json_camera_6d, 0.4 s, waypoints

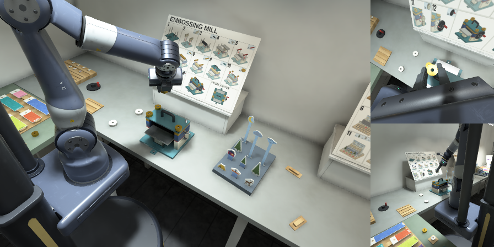R -79 -131 871, -12 27 95, 99 -5 14, 27. Base. Camera 702, 5 -75 -66
{"arm": {"position": [-0.079, -0.131, 0.871], "rotation": [-0.092, -0.960, 0.263, 0.988, -0.055, 0.145], "gripper": 0.027}, "base": [0.000, 0.000, 0.000]}

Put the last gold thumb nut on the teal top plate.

{"arm": {"position": [-0.003, -0.056, 0.871], "rotation": [-0.324, -0.922, 0.211, 0.908, -0.240, 0.345], "gripper": 0.015}, "base": [0.000, 0.000, 0.000]}
